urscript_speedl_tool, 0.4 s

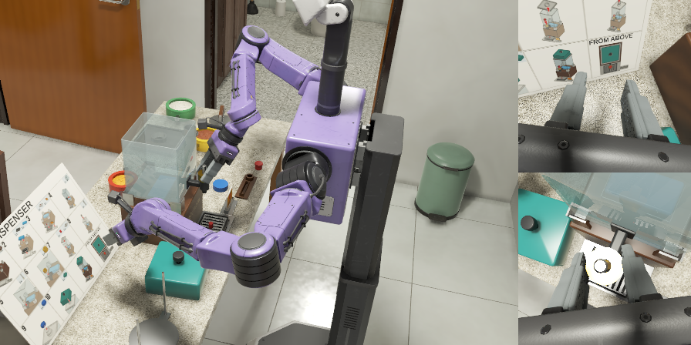R -106 983 1385, -51 84 -18, -33 0 94, 38. L -322 1048 1181, -55 71 44, 62 0 78, 40. Base. Camera 1206, 3 57 82, 100 -5 0

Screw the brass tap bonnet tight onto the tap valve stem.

speedl(in_tool([-0.001, 0.001, 0.000, -0.87, 0.00, 1.34]), a=5) # right
rq_move(166) # right
speedl(in_tool([0.000, 0.000, 0.000, 0.00, 0.00, 0.00]), a=5) # left
rq_move(147) # left
set_base([0.000, 0.000, 0.000])
